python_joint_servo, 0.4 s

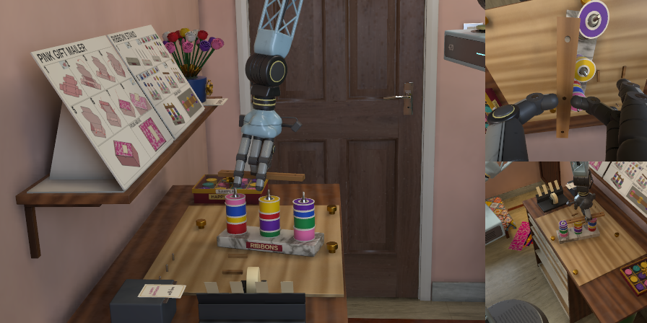R joints 13 56 14 108 -47 16 -29, 693 -25 199, 9 -2 -100, 37 93 2, 20, tips 0 -25 159, 30 99 175, 0 18 160, -30 95 176. Torso joints 860. Camera 799 1703 680, -3 -97 -25, -100 5 -4
arm.servo_j([0.226, 0.973, 0.236, 1.893, -0.818, 0.277, -0.503])
arm.gripper.move(0.020)
arm.move_thumb(0.000, -0.025, 0.159)
arm.move_index(0.030, 0.099, 0.175)
arm.move_middle(0.000, 0.018, 0.160)
arm.move_ring(-0.030, 0.095, 0.176)
torso.move(0.860)

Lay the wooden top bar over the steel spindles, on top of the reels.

arm.servo_j([0.105, 0.970, 0.187, 1.920, -0.786, 0.242, -0.390])
arm.gripper.move(0.005)
arm.move_thumb(0.000, -0.016, 0.154)
arm.move_middle(0.000, 0.004, 0.152)
